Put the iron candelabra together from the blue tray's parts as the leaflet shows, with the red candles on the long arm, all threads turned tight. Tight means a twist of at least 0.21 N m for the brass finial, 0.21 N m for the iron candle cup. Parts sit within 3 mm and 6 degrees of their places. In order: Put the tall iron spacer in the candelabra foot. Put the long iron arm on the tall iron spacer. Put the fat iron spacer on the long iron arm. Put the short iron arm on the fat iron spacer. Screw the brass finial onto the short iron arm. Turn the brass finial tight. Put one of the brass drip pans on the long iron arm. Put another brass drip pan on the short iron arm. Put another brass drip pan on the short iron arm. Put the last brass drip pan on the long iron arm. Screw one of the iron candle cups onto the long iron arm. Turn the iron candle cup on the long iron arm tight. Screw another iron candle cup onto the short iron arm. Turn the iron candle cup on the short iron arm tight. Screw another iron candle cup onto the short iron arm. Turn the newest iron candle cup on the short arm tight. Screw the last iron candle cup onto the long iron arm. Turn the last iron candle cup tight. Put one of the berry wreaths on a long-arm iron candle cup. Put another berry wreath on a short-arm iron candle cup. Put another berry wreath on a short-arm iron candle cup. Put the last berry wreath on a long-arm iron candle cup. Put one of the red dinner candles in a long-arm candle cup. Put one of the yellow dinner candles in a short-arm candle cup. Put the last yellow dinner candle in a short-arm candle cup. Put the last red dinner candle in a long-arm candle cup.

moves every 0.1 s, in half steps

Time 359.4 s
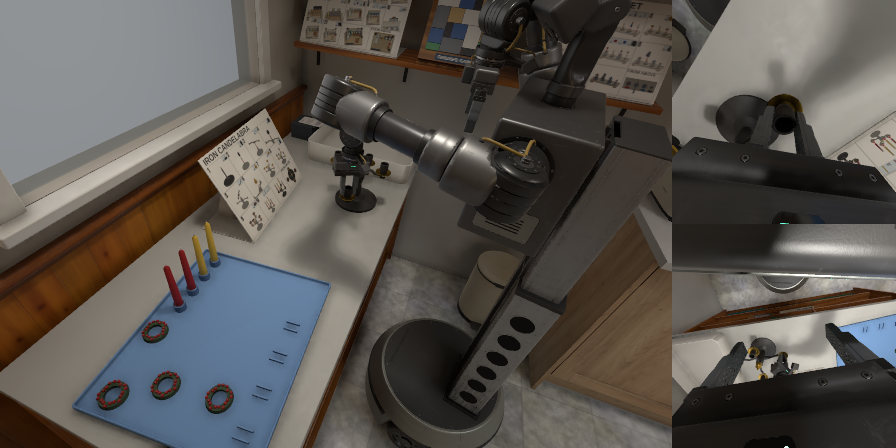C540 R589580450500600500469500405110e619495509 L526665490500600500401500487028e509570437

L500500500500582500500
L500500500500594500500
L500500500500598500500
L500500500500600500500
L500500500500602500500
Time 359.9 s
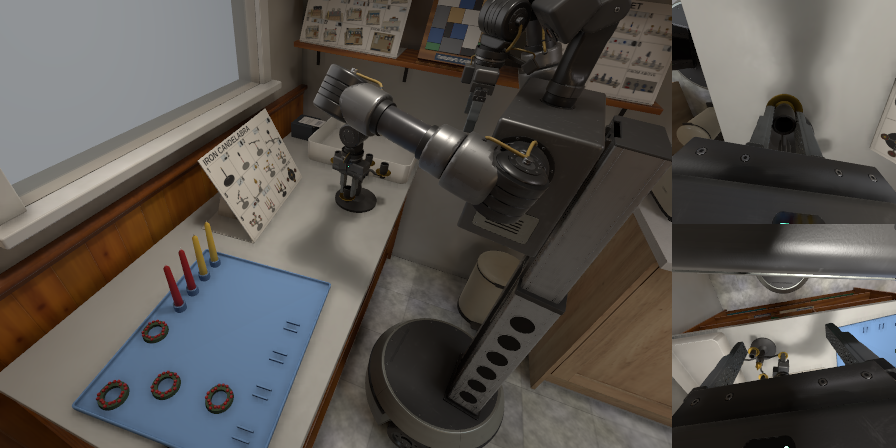C540 R589580450500600500469500405110e619495509 L526665490500600500424500565028e511565438

L500500500500600500500
L500500500500602500500
L500500500500600500500e514474508
L500500500500602500500
L500500500500600500500
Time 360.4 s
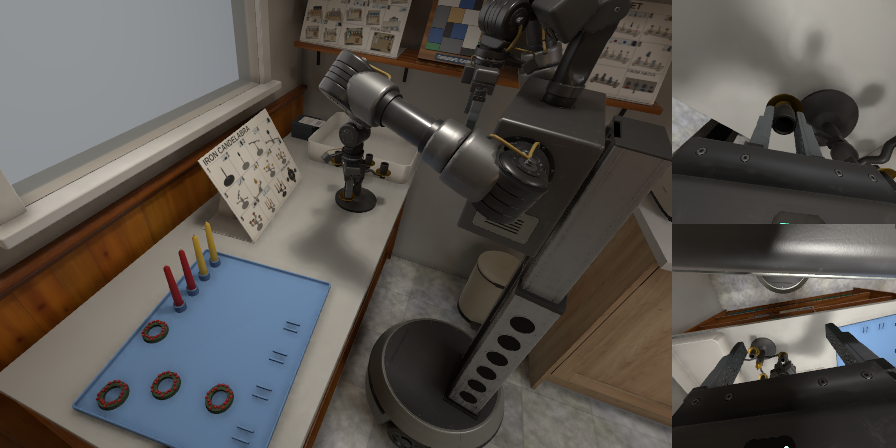C540 R589580450500600500469500405110e619495509 L526665490500600500505500600028e514559440

L500500500500600500500e502498501
L500500500500598500500
L500500500500588500500e498502499
L500500500502578501500e496504498
L500500500500564500500
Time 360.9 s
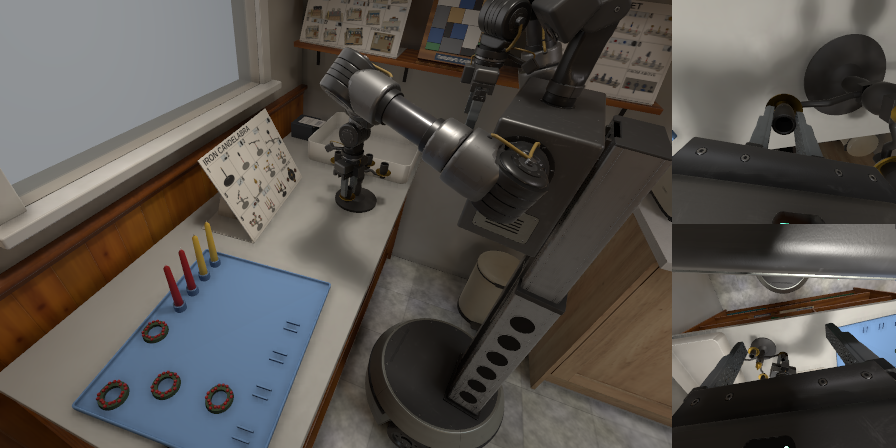C540 R589580450500600500469500405110e619495509 L526665490500600500576500565028e514559440

L500500500500556500500
L500500500500542500500e500500500
L501500498500530500500e494510495
L500500500500518500500
hold
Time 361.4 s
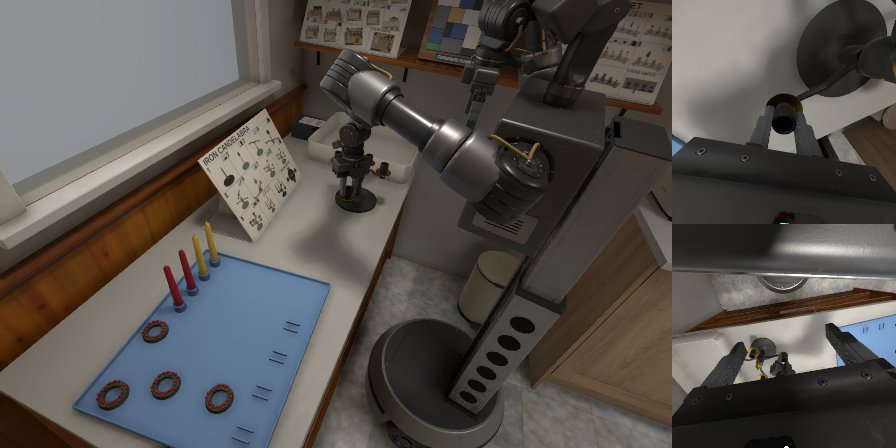C540 R589580450500600500469500405110e619496509 L526665490500600500593500536029e514559440

hold
hold
hold
L499500502500522500500
L499500502500540500500
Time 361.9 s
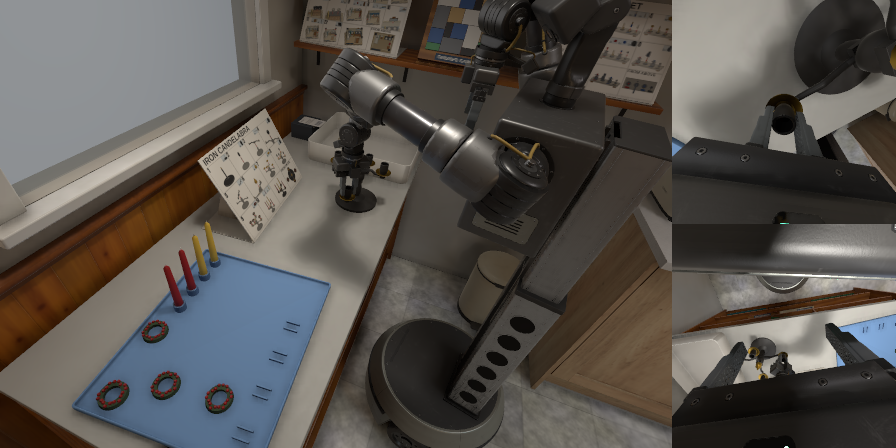C540 R589580450500600500469500405110e619496509 L526665490500600500597500526028e515559441

L500500500500534500500
L501500498500520500500
hold
L500500500500504500500
hold
hold
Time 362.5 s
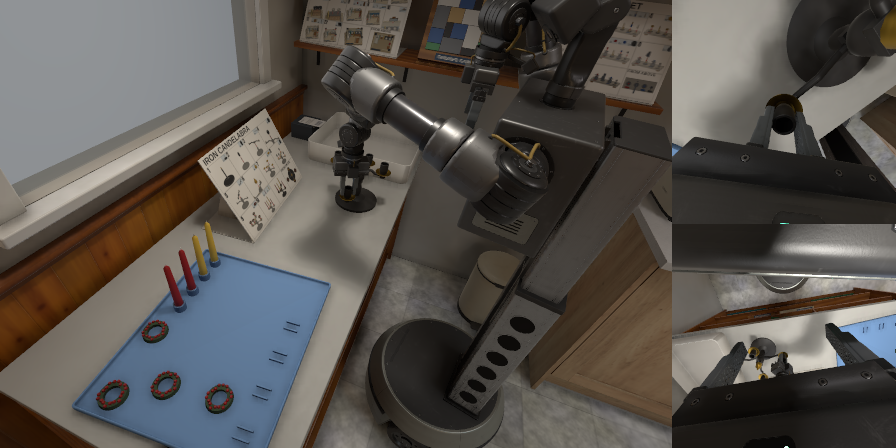C540 R589580450500600500469500405110e619496509 L526665490500600500599500513028e515558441

L500500500500522500500e495508498
L500500500500540500500
L500500500500536500500
L500500500500522500500
hold
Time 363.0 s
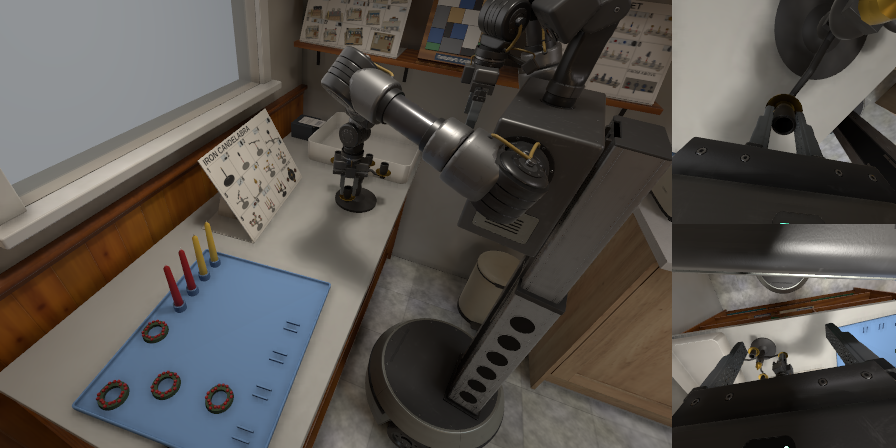C540 R589580450500600500469500405110e619495509 L526665490500600500600500492028e515558441

hold
L500500500500504500515
hold
hold
hold
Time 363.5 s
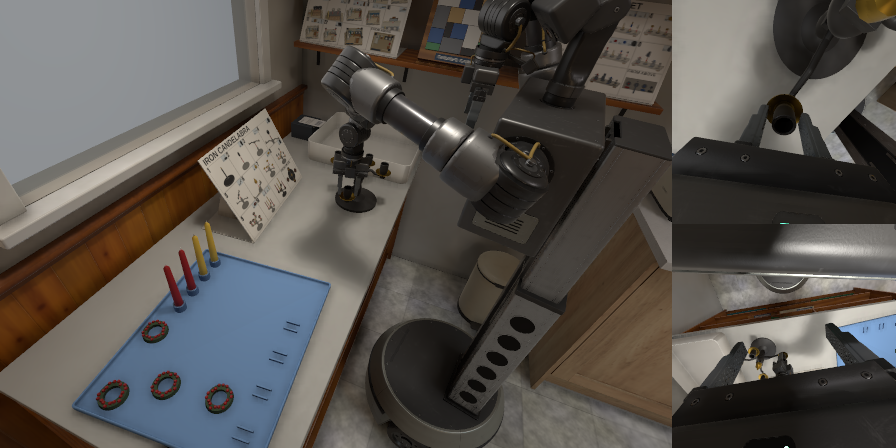C540 R589580450500600500469500405110e619495509 L526666490500600500600500490043e515558441

L500496500
L501482498502498501500
L500464496502496501500
L495448491503494499500
L491438485505490498500
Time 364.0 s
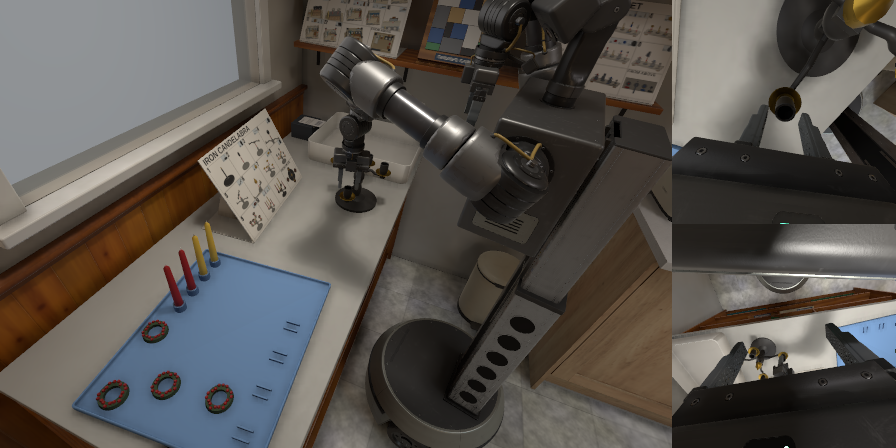C540 R589580450500600500469500405110e619495509 L525657489500600502600500494043e514553438

L483434466507488499500
L472436446506486501500
L462446428506484501500
L455460416509484500500
L451476405509482500500
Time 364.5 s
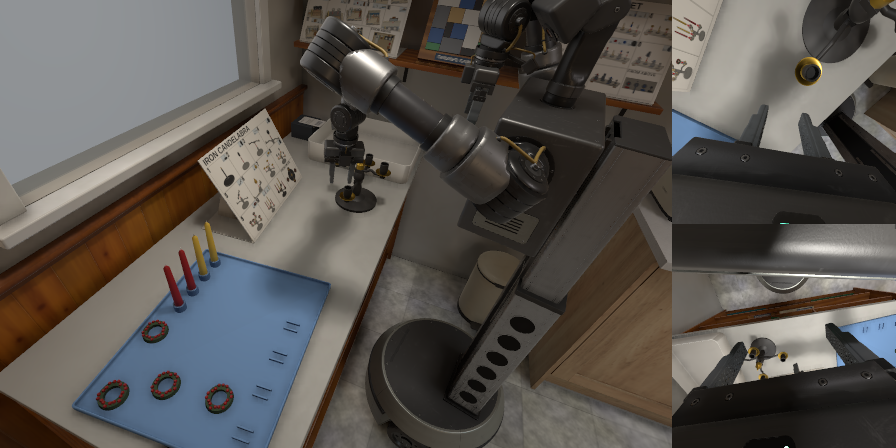C540 R589580450500600500469500405110e619495509 L516643472499600509600500508043e505542417

L450488403507482499500
L450498403506484501500
L449504404508484501527
L449508404508482501500e473528376
L447512404508482501500e480536375
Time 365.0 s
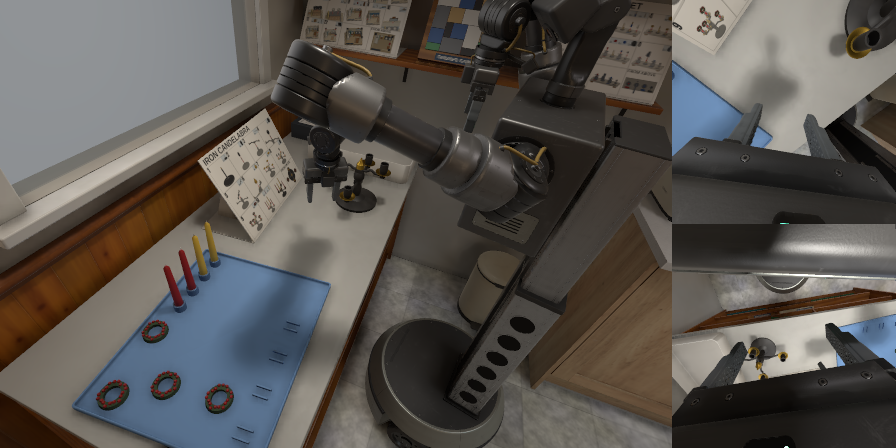C540 R589580450500600500469500405110e619495509 L502643446496599517597500524066e496544385

L444516405507482503500e488546376
L442516406507484503500e497550376
L438516413507484503500e505550382
L432516417507482503500e512556391
L426516421507482503500e518552403
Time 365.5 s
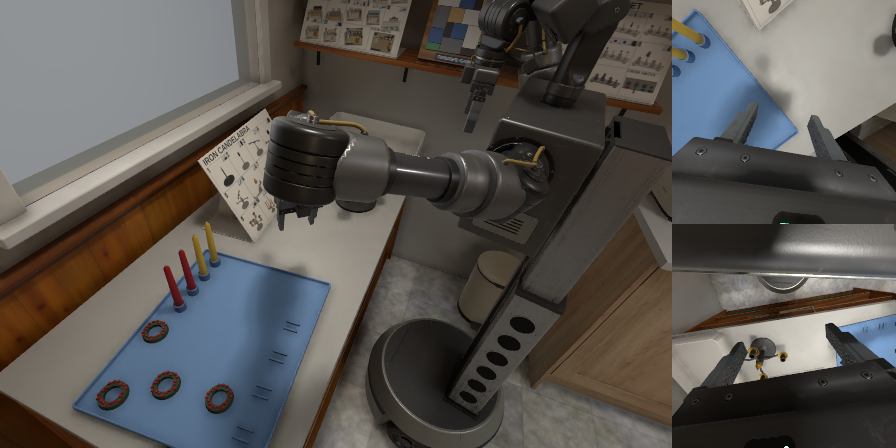C540 R589580450500600500469500405110e619496509 L485648423491597523592500539070e496558352

L423516423507482503500
L419516426506484505500
L416518429506484505500
L412516432506482505500
L412514436506482505500
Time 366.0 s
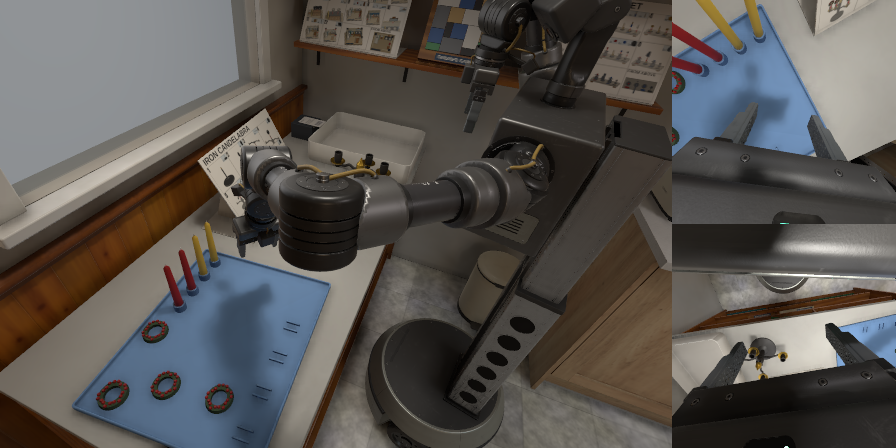C540 R589580450500600500469500405110e619495509 L463652404484595527585500552070e502567334

L409516439506482505500
L405516442508482506500
L404514446508482506500
L402514445506482507500
L403518447506482507500
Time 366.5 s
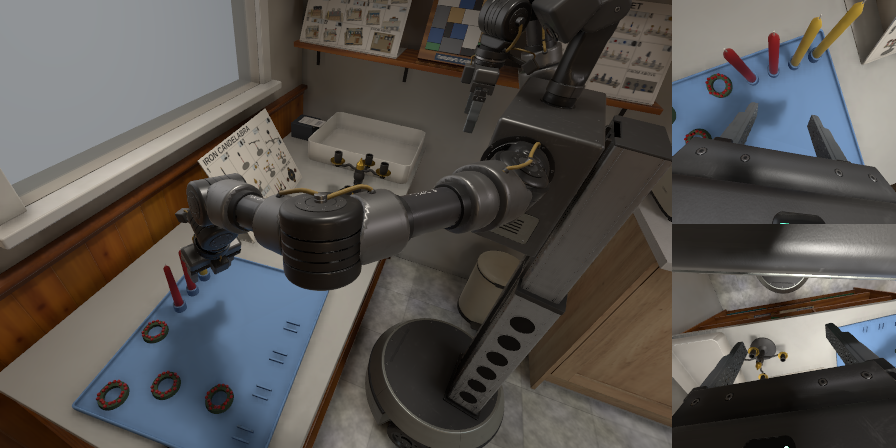C540 R589580450500600500469500405110e619495509 L438657388475592530576500565070e503572331

L404522450506482507500
L404528450506484507500
L407534454505484509500
L414546457505482509500
L422554463506482507500
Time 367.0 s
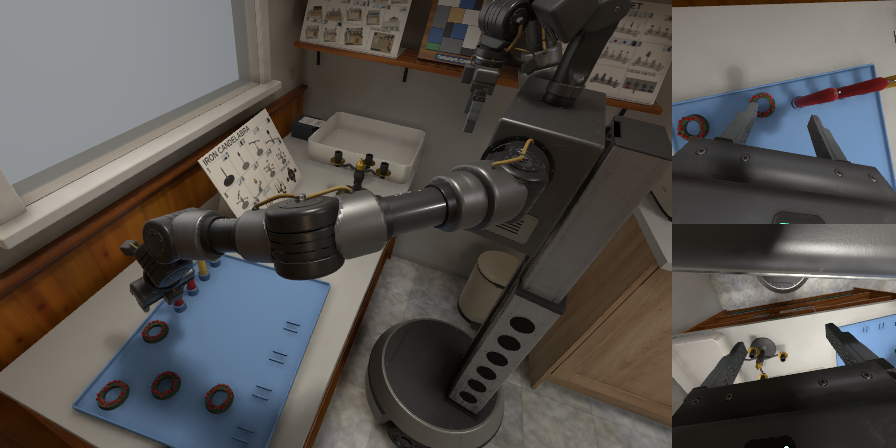C540 R589580450500600500469500405110e619495509 L414666375465589530565500576070e497580341

L444558473506486507500
L463558485504490506500
L481550494502492505500
L490536502502494505500
L498522504501496503500
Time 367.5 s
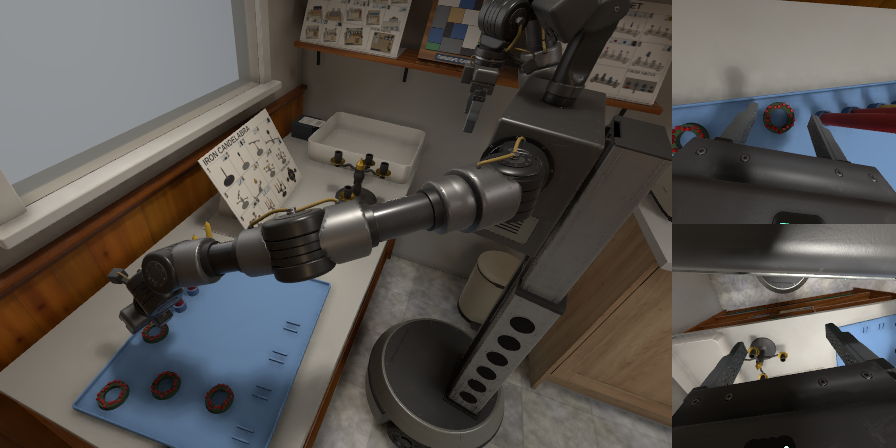C540 R589580450500600500469500405110e619495509 L407679371460587529558500581070e495593350

L499512502
L499504502
L501502503
hold
hold
hold
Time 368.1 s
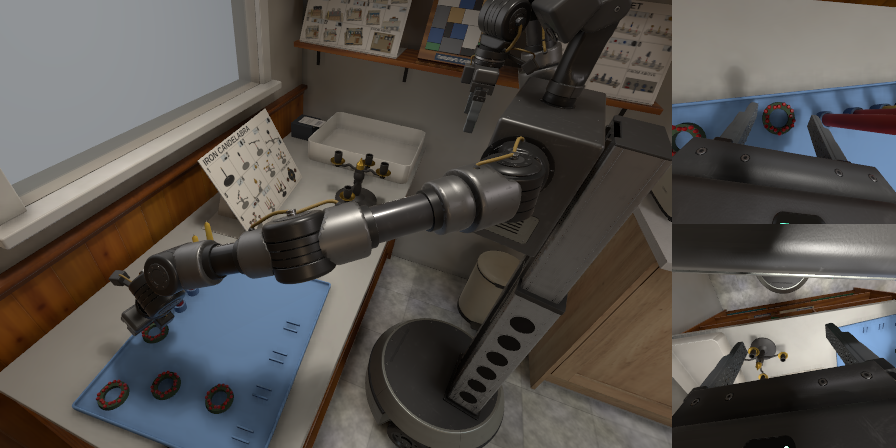C540 R589580450500600500469500405110e619495509 L407680371459587529558500581070e495594350

L500508500
L498518499
L499528497
L499530497
L501530498
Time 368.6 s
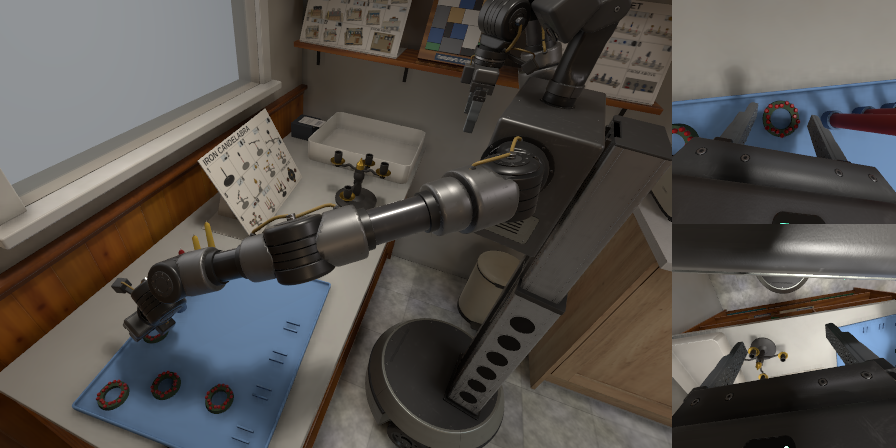C540 R589580450500600500469500405110e619495509 L406686371459587529558500581070e495599353

L500524500
L499516502
L500512500
hold
hold
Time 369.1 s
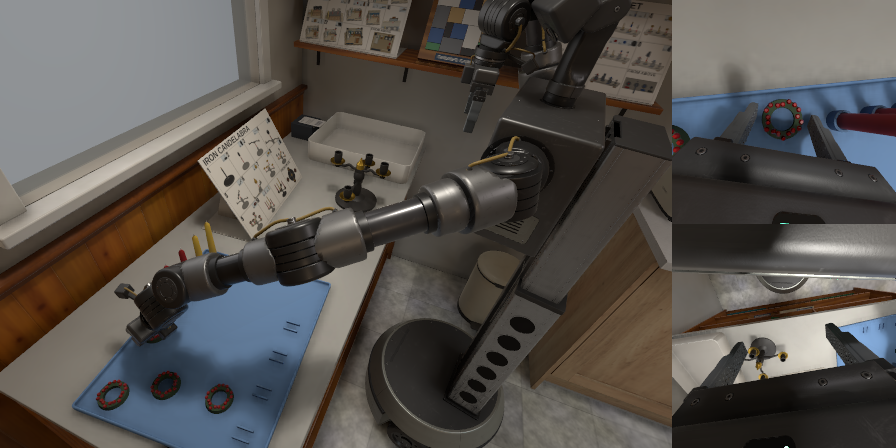C540 R589580450500600500469500405110e619495509 L406690371459587529558500581070e495603356

L500500500
L500500500500500500475
hold
hold
hold
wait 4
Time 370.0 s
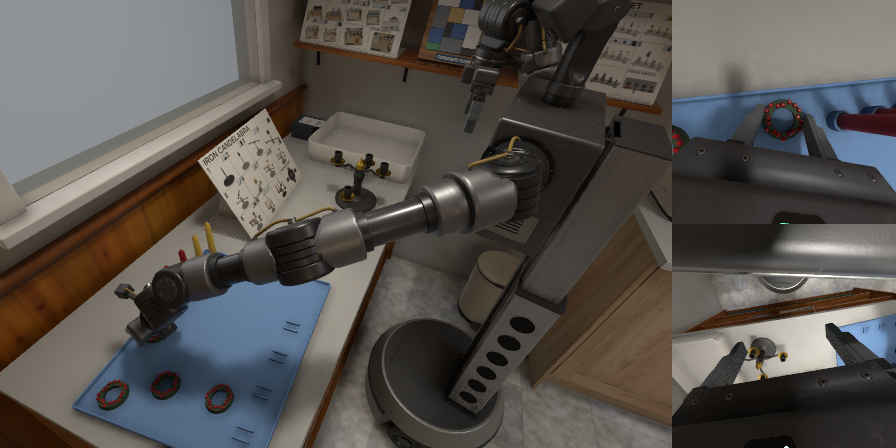C540 R589580450500600500469500405110e619495509 L406690371459587529558500581054e495603357

L502484501
L505468504500502500500
L518452515500506500500
L536446527500508500500
L556446545500510500500
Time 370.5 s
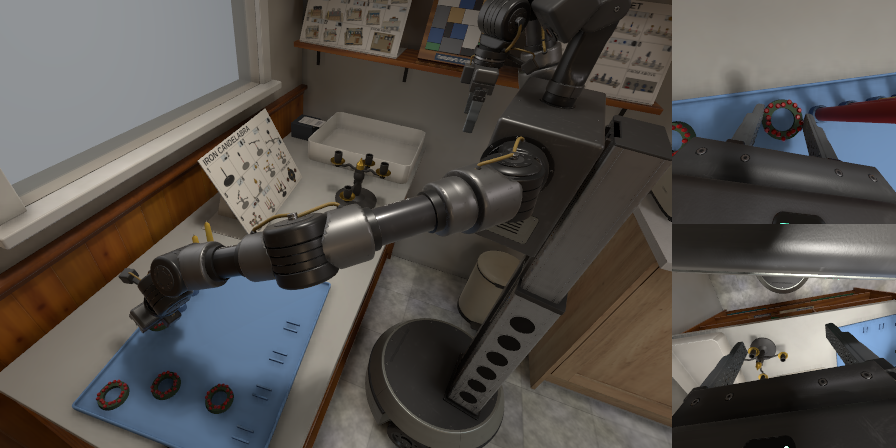C540 R588580450500600500469500405110e619495509 L411680375460587530561500579054e496593347

L572450559500514500500
L581458567501516498500
L585466574501516498500e518466460
L587472574501514498500e513474471
L587474574501514498500e510484478
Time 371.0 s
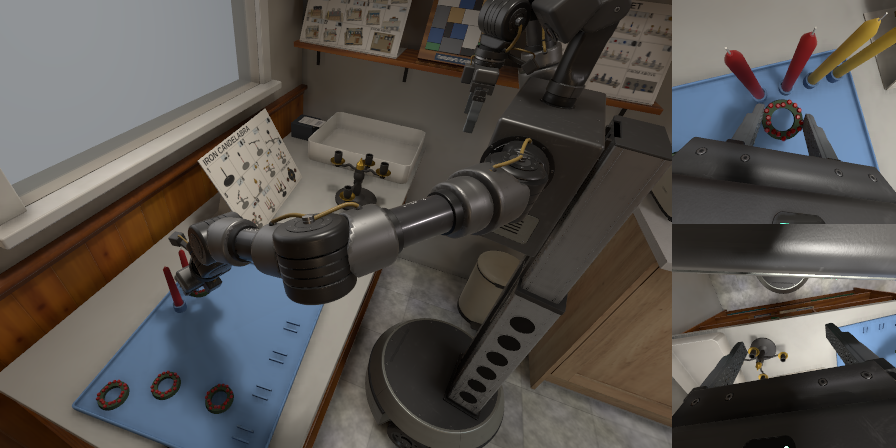C540 R589580450500600500468500405110e619495509 L433670393464586535571501571054e501582333

L588476577501514498500e506486487
L588476577501514498500e502486495
L585476578500514500500e500486504
L584476577500514500500
L583476579501514498500
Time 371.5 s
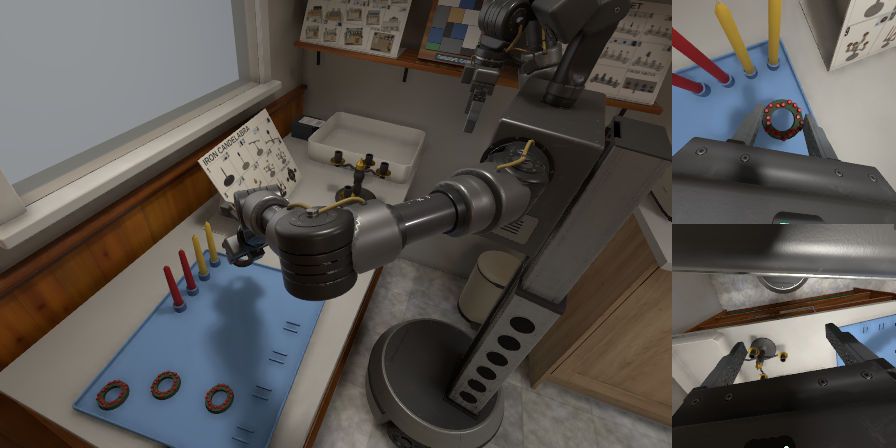C540 R589580450500600500469500405110e619496509 L456663413469586539579501561054e501579333

L582474581501516498500
L579474582500516500500
L579474582500514500500e477478551
L579476582499514497500
L579476584499514497500
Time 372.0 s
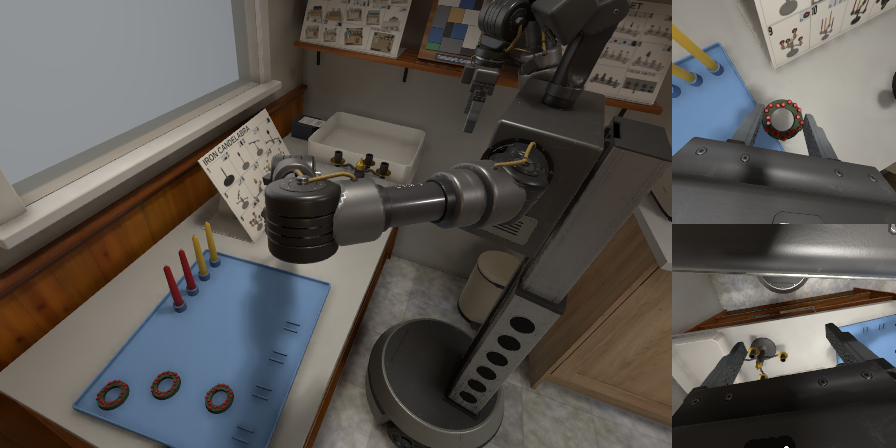C540 R589580450500600500469500405110e619496509 L477657434475587543586500550054e496575344

L578474586500514500500
L577474587500514500500
L574474588500514500500
L572474588500514500500e485470601
L570474589500514500500e491468603
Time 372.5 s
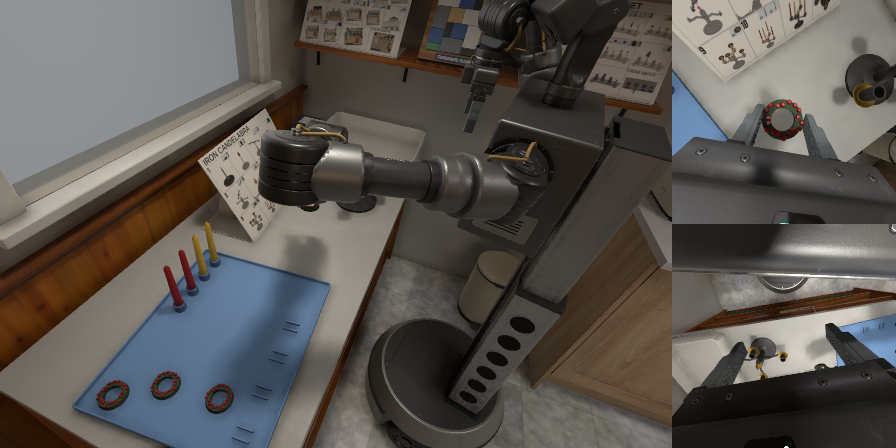C540 R589580450500600500469500405110e619496509 L496650457480586546592500539054e491569368

L570474593500514500500e497470608
L567476594500514500500e504474612
L565474593500514500500e511474606
L563474594501514498500e517476602
L560474595501514498500
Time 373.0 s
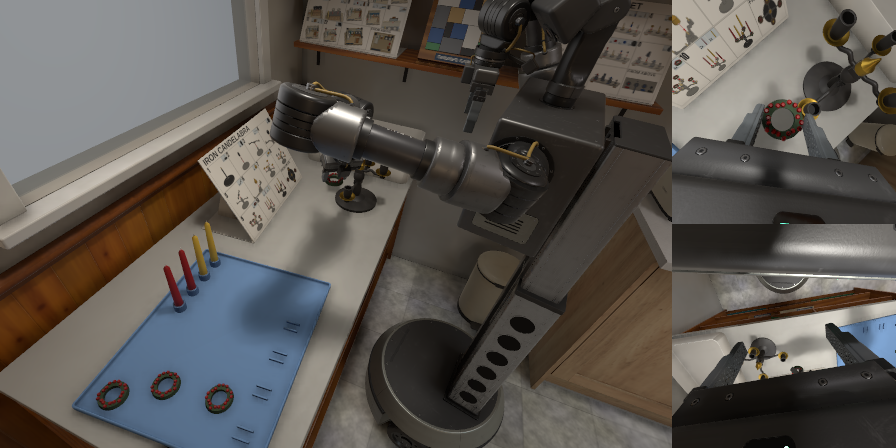C540 R589580450500600500468500405110e619495509 L514644482487587548596500527054e492562397

L558474596500514500500
L557474598500514500500
L552474598502514501500
L553476601502514501500
L551480600500514500500e547488585
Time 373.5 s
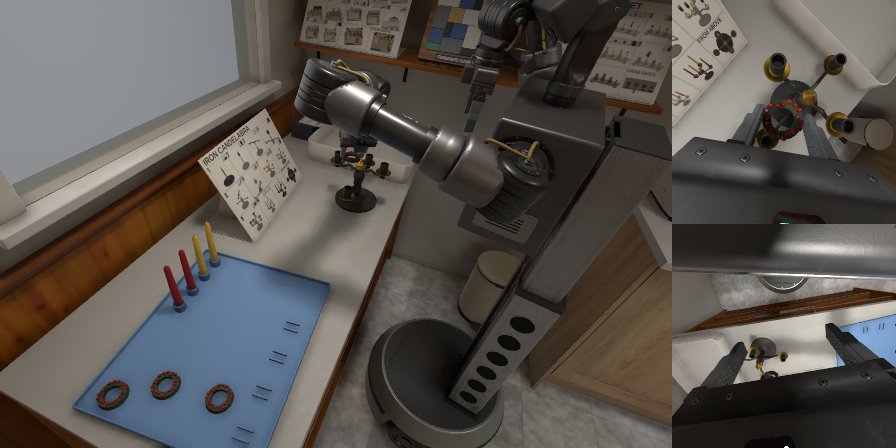C540 R589580450500600500469500405110e619495509 L528637508493587549599500514054e501559421

L552482603500514500500e554490586
L552488604502514501500e557498583
L551496602502514501500
L551506602502514501500
L549518597502514501500
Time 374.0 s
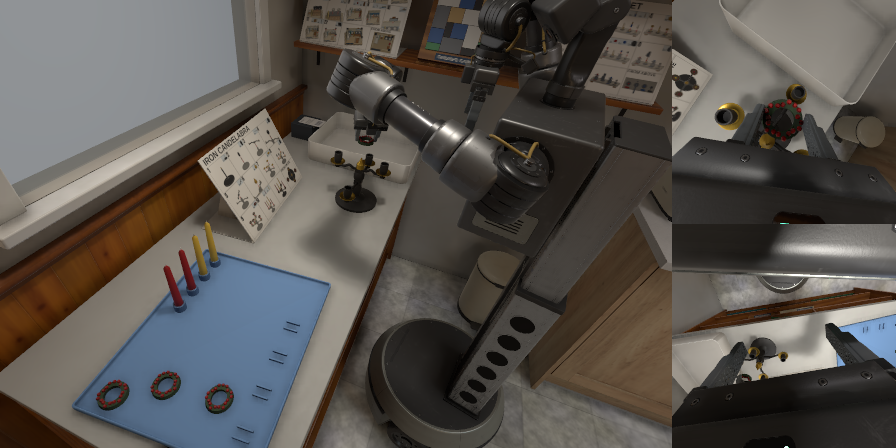C540 R589580450500600500469500405110e619496509 L542636535499587550600500502054e517559444

L544538588500514500500
L537554574500512500500
L522562547502510501500
L512562527503508499500
L504554511503506499500
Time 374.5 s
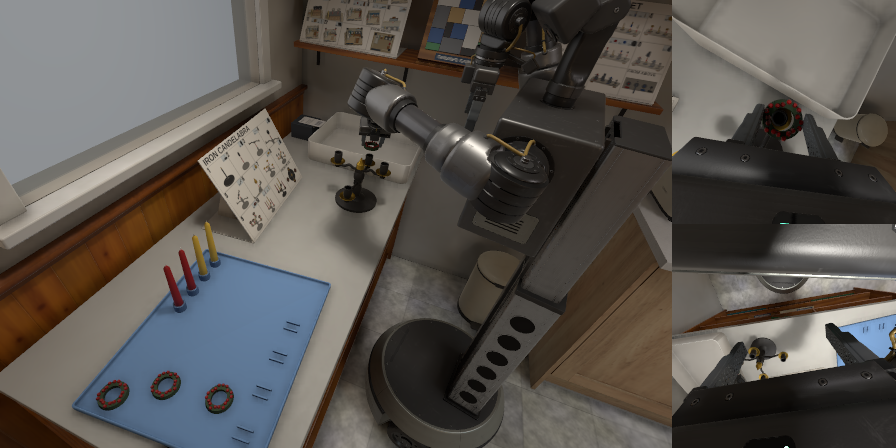C540 R589580450500600500469500405110e619496509 L549650550505587550600500492054e530571457

L501544503
L502530501500502500500
L502516501
L500506500
hold
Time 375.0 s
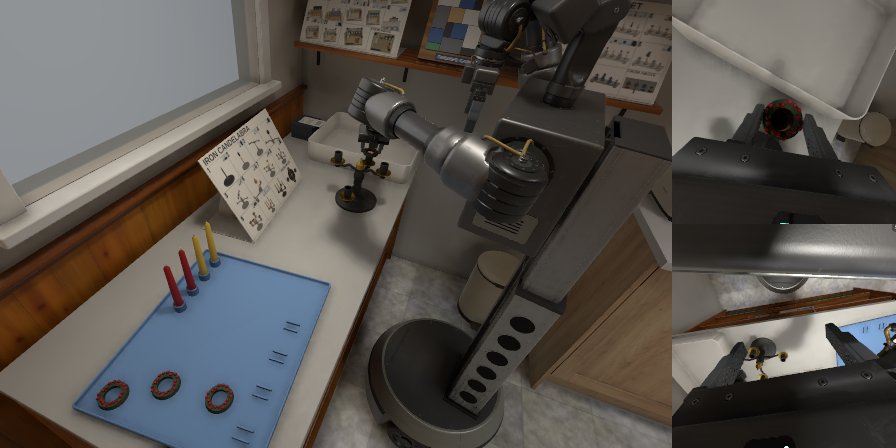C540 R589580450500600500469500405110e619496509 L549656550505587550600500490054e531576458

L498500499
hold
hold
hold
L500500500
L498502499
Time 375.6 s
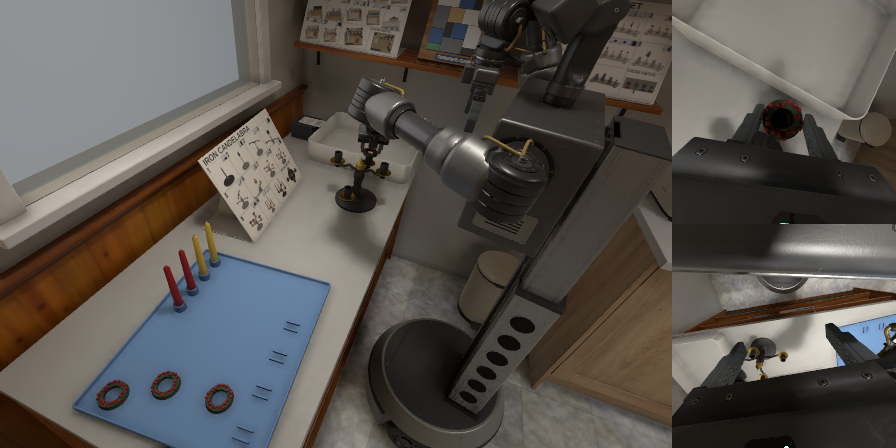C540 R589580450500600500469500405110e619496509 L549656550505587550600500490054e531576458

L496504498
L496508498
L501510498
L503510499
L500512500
